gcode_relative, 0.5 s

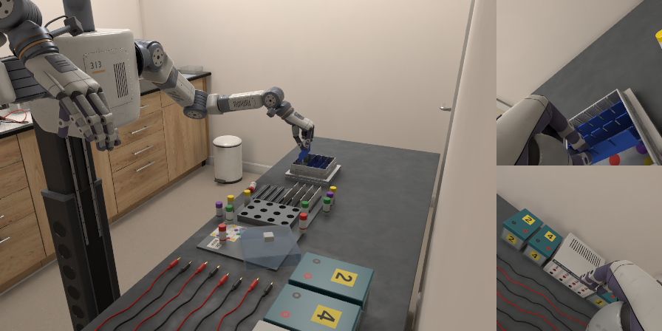R 444 -376 423, 0 0 -100, 100 0 0, 96, tips 15 -12 123, 21 106 124, 4 106 125, -13 107 122, -28 104 102. L 520 544 110, 11 8 -99, -99 -12 -12, 0, tips 15 -39 124, 17 -51 126, 7 -45 63, -10 -42 56, -22 -42 51. Base. Camera 985 -832 632, -42 82 -38, 89 45 -1

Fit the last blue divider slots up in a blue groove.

T2 G91 G1 X-0.7 Y-1.6 Z-7.8 A-3.0 B-0.1 C0.0 S0.3
